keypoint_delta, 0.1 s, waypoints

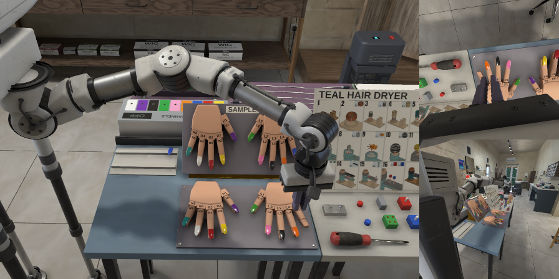R 229 684 581, 1 100 -1, -99 1 -11, 9. Base. Camera 1665, 1 64 77, 100 -2 0

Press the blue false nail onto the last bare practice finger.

R481450511533499501468499492 B501500500
